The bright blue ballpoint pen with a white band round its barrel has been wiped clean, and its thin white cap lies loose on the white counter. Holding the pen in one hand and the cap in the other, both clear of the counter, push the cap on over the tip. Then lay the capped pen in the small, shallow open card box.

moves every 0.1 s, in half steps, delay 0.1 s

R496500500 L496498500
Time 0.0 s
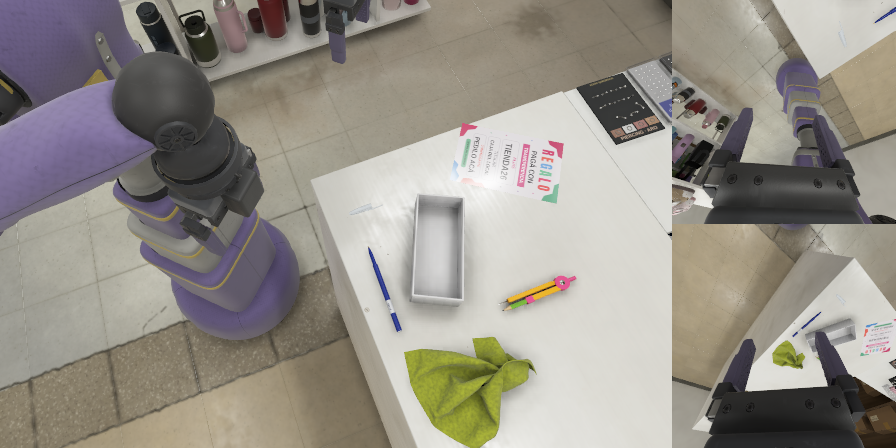C566 R470606299500600500542500591068e415569285 L501615368500600500458500409068e472577416

R496504502 L496502500
R496512502e512528497 L496512500e508530492
R498524500e514550495 L498526502e512554493
R498536498e514562495 L498538502e512566493
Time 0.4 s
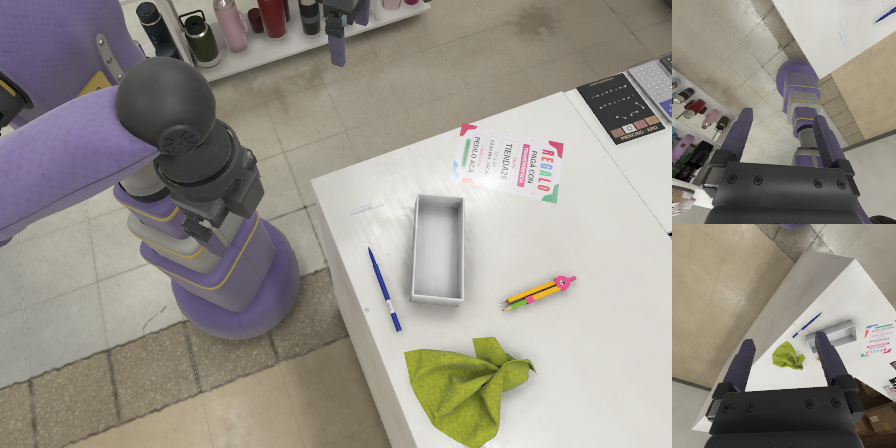C566 R470610299500600500542500591068e416574283 L500618368500600500458500409068e473583416

R498546500e514566493 L498546500e512570493
R496552502e512564493 L496550500e512568493
R496548502e512560495 L496548500e510562493
R496542500e512556497 L496542502e508556492
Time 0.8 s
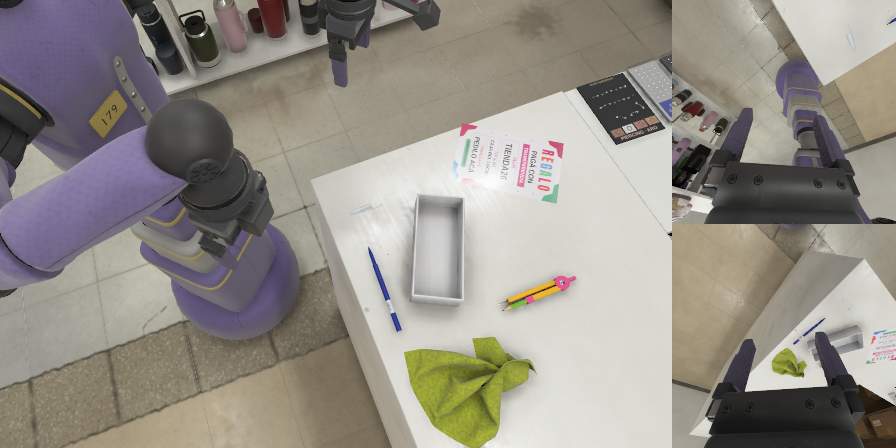C566 R470620299500600500542500591068e418588281 L501629368500600500458500409068e475597416

R496540500e510552499 L496540502e509554490
R496544502e512556497 L496544500e509558490
R496540500e512552499 L498540500e509554490
R496538500e510550499 L498538500e509552490
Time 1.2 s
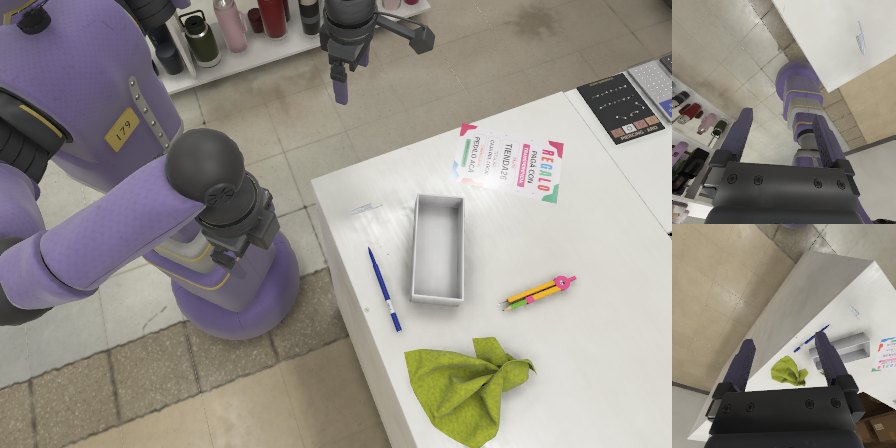C566 R470630299500600500542500591068e419599280 L501638368500600500458500409068e477609416

R496538502e512552499 L496538500e509552490
R498540502e512550499 L496538500e509550490
R498538500e512548499 L496536502e509548490
R496534500e510544499 L496534502e508546492
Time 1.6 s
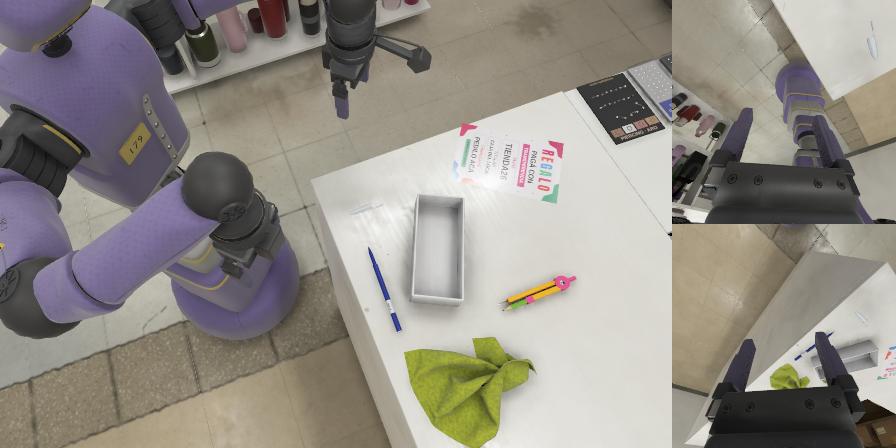C566 R470638299500600500542500591068e420610279 L501647368500600500458500409068e478620415

R496534502e510544499 L496534502e508546492
R496532502e512544501 L496532500e506542492
R496532502e512548501 L498532500e506540492
R496528500e514548501 L498528502e506538492
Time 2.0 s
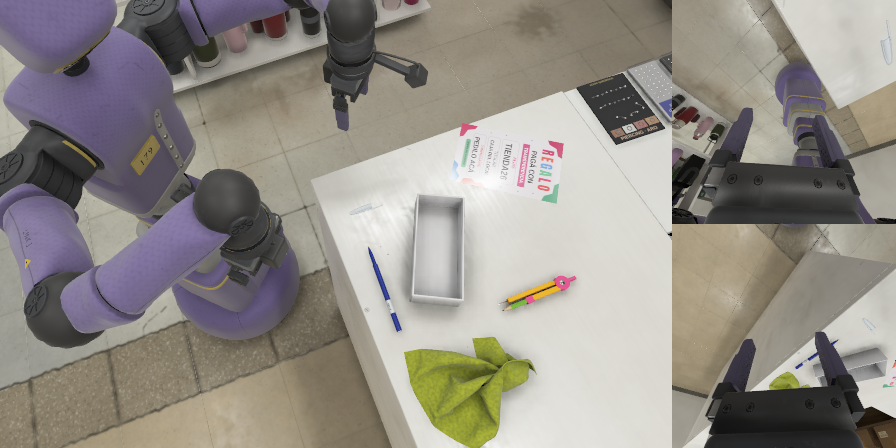C566 R470646299500600500542500591068e422619278 L501654368500600500458500409068e479630415

R496518500e514538503 L496518502e504526492
Re510522503
hold
R496500502 L496498500
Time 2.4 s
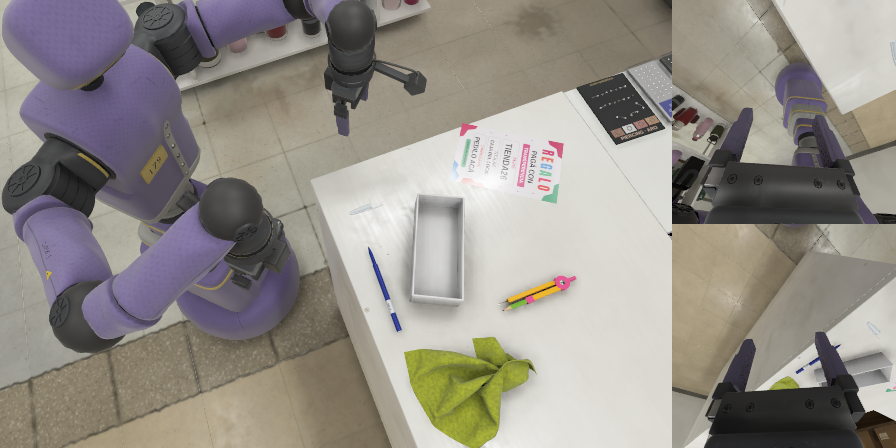C566 R470648299500600500542500591068e423624278 L500656368500600500458500409068e479632415

hold
hold
R504500500504516496460e500492502 L498500498500500500460
R512502501508532492500e492484500 L496500498500498498500
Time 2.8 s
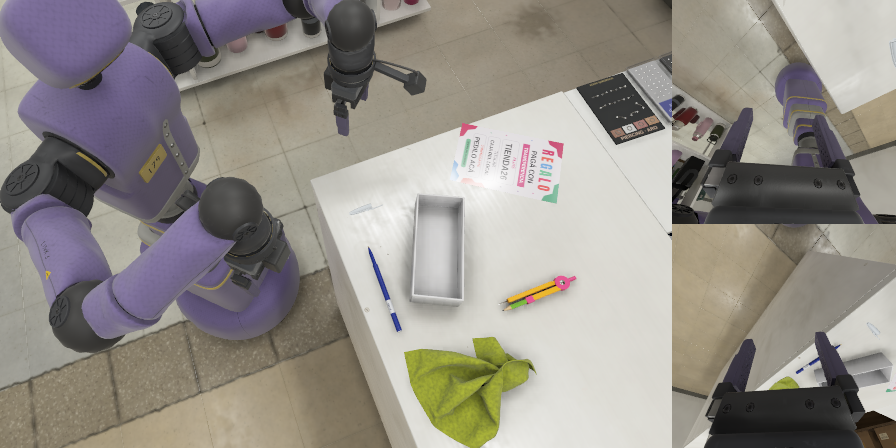C566 R470648299501600501546499589068e422624278 L501656368500600500458500409068e480632415

R518502501511544489500e488478499 L496500496e500492496
R522502501513554487500e488482499 L496500496500498498500e500488496
R524500499515558485500e492494498 L498498496500496498500e502492496
R524500499517558485500 L498498496e500492494
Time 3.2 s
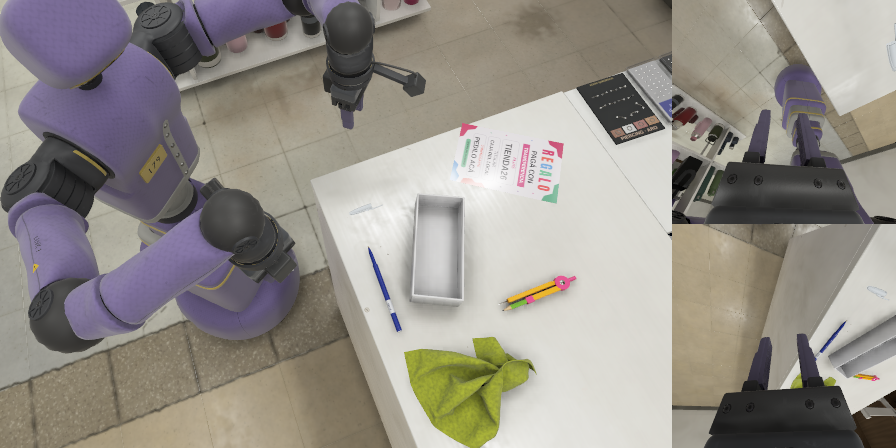C566 R475649299512599508575486565028e419620277 L501656367501600500460501408028e479630415

R524502499517558485500 L498498494500496498500e500494494
R526502499515558485500 L496498494e500490492
R526502499515556485500 L496498494498496498500
R524502499515556485500 L498498494498496498500
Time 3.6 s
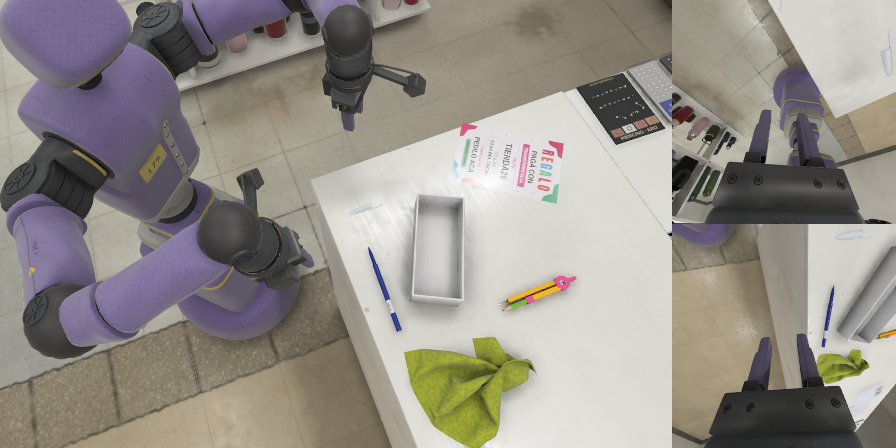C566 R482649298527596511593471524028e418621276 L501656365503600500463501407028e479628414

R524500499515556487500 L498498492500496498500e501490490
R524500497515558487500 L498498492500494498500e501486488
R524500497515558485500 L498498492500494498500e501492490
R524502495515558485500 L496498492500496498500e501494490
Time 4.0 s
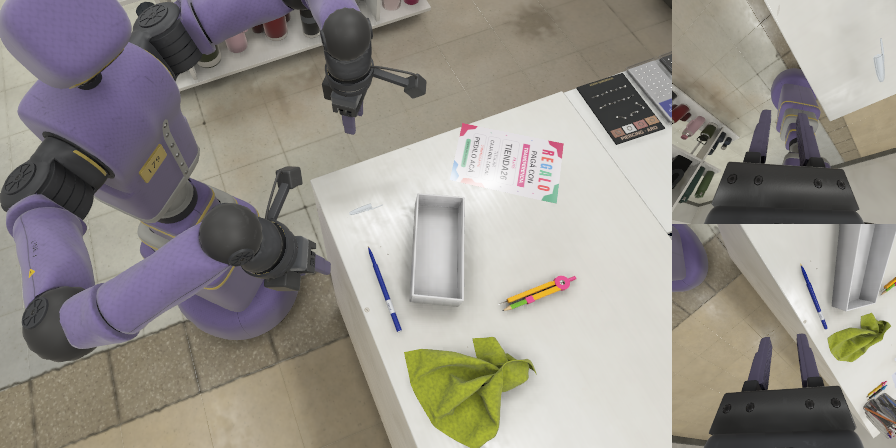C566 R488650298541591507590462479028e418622275 L501656364504600500467502406028e479626413

R524502495515556485500 L496500494500496498500e501492490
R524500497515556485500 L498498494498496498500e500492492
R522500497515558487500e518506509 L498498494498496498500
R522500495515558487500 L498498494500496498500
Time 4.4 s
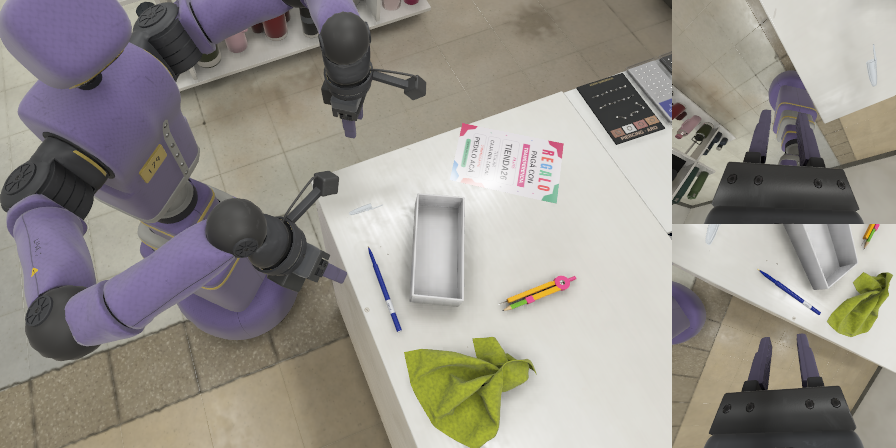C566 R494650297551586497568458440028e419622276 L501656362505600500470502405028e479625412

R522502495515558487500 L498500494500496498500
R522500495515558485500 L498498494500496498500
R520500495515558485500 L496498496500496498500
R520500495515558485500 L496498496500496498500
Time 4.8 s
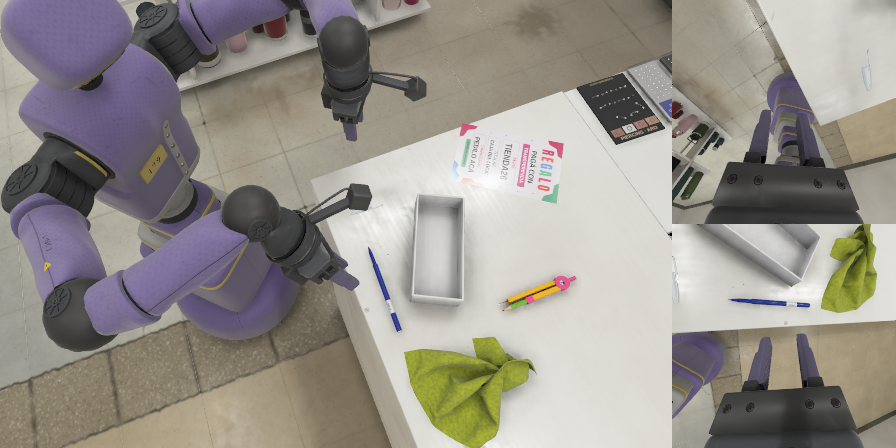C566 R499651295555582483530461413028e423622279 L501656360507600500473502404028e479624411

R520502495515558487500 L498500496
R520502495515558487500 L498500496500498498500
R518500495513558485500 L496498494500496498500
R518500495513556485500 L496498494
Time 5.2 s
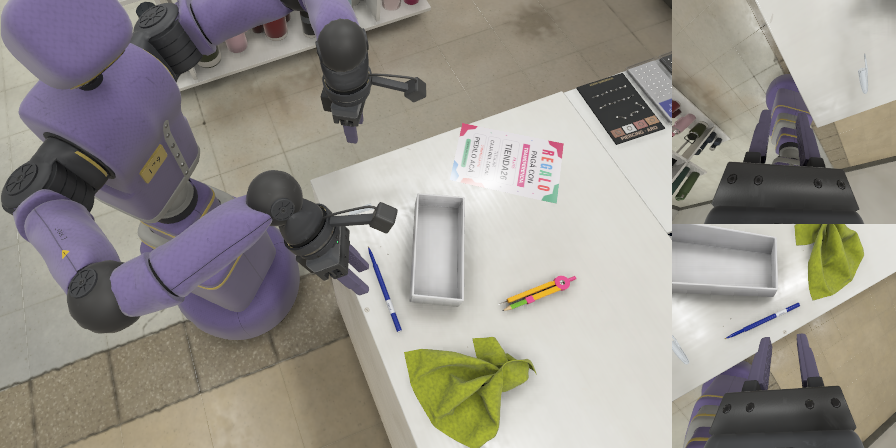C566 R504651294552579468486471405028e429622284 L501656359508600501475503403028e479624410

R518502495515556485500 L496498496500498498500
R518502495515558487500 L498498496500498498500
R516502495515558487500 L498498496498498498500
R516502495515558485500 L496500496498498498500
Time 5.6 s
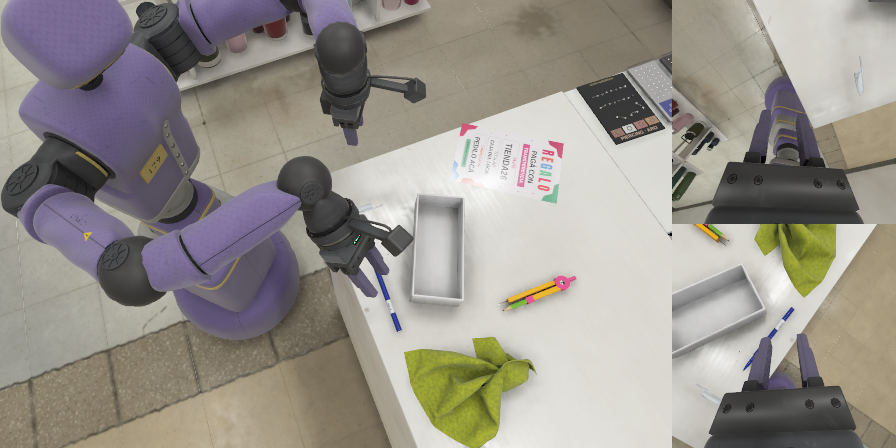C566 R509652293543578456444485419028e437623293 L501656358509600501477503403028e479624409

R516504497515556485500 L496500496500498498500
R514510497513552487500 L496498496500496500500
R508534498511540491500
R502556498506526494500 L496498498500498498500
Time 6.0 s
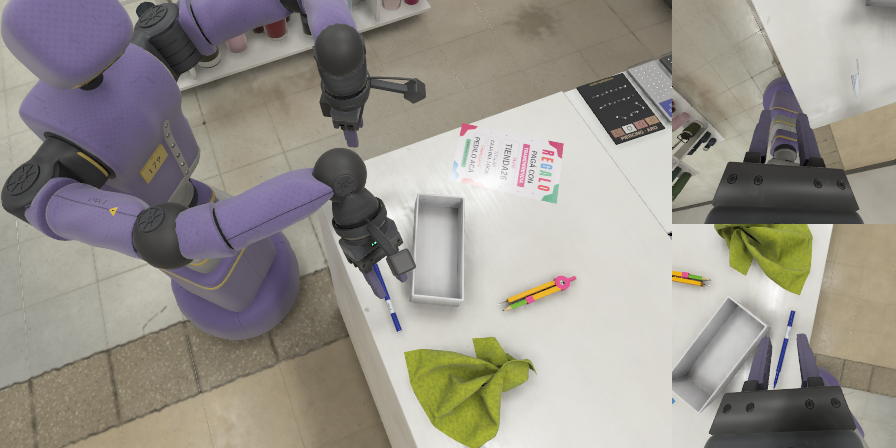C566 R513656292532580449417498445028e443626304 L501656358510600501479503402028e479624409

R498558498502512496500 L496498496
R494546500 L496498496
R494524500
R494506502
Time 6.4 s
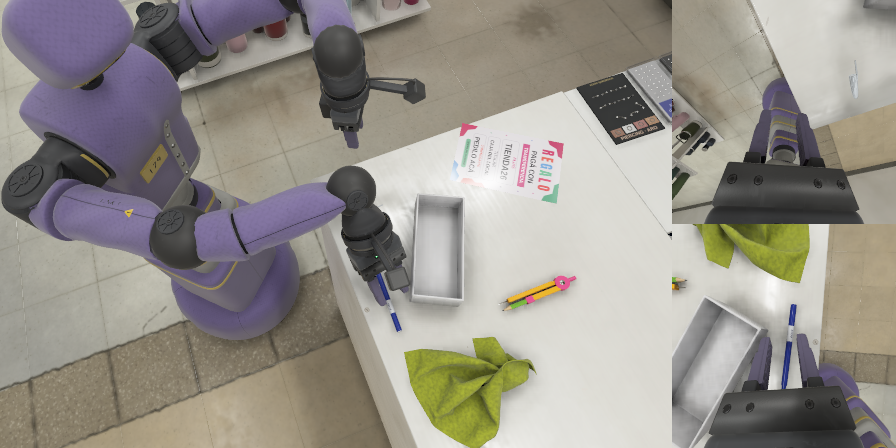C566 R514666292530580448414500449028e444631304 L501656357510599501479503402028e479624408

hold
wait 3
R492498498
R488498497 L494498498
R488498499
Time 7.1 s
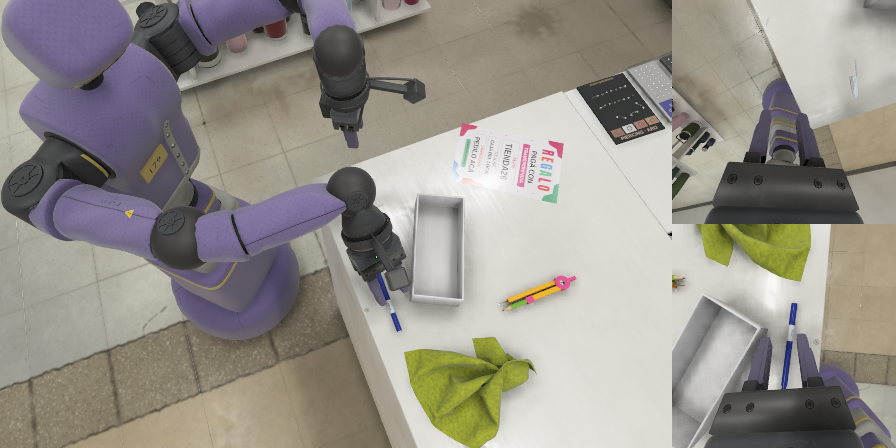C566 R514666292530580448414500449028e444631303 L501656357510599501479503402028e479624408

hold
hold
R494500500
R494502500
R492506500
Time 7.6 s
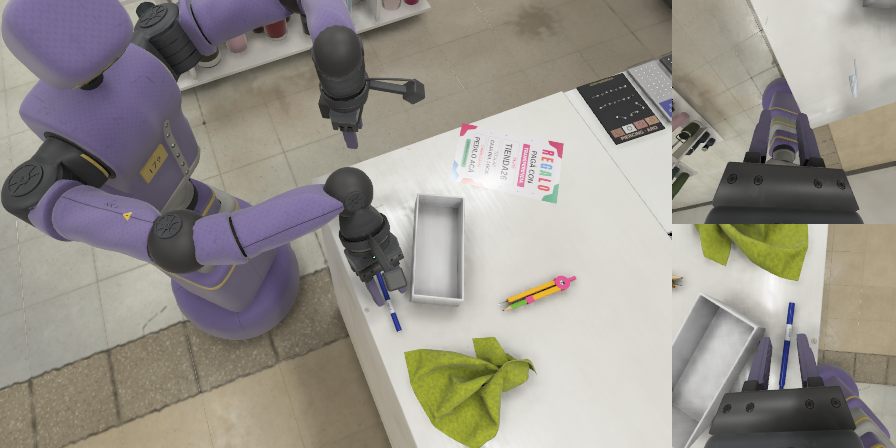C566 R513666292530580448414500449028e443631302 L501656357510599501479503402028e479624408

R492510502
R492510502
R492508502
R492508500
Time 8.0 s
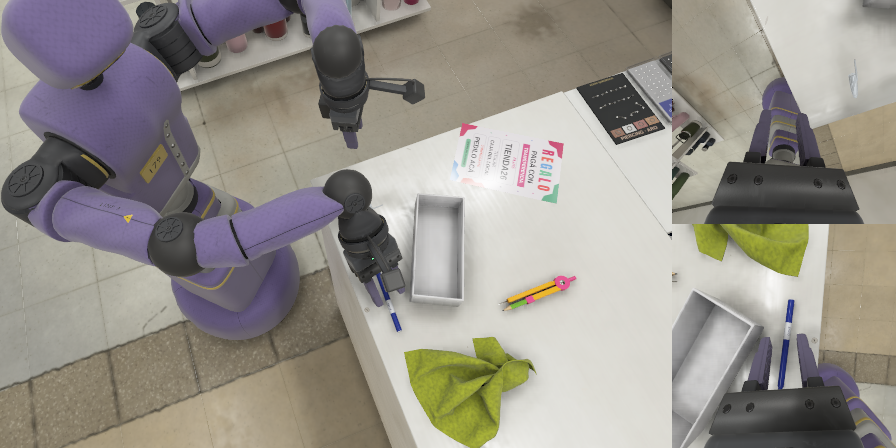C566 R513668292531580448414500449028e443632302 L501656357510599501479503402028e479624408

R492510500
R494510500
R494508500
R494508500
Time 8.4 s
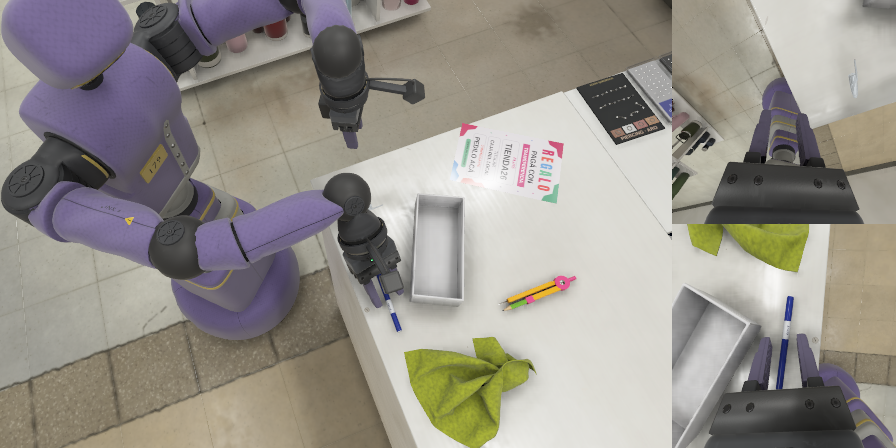C566 R513670292531580448414500449028e443633301 L501656357510599501479503402028e479624408

R494508500
R494508500
R494510500
R494500500
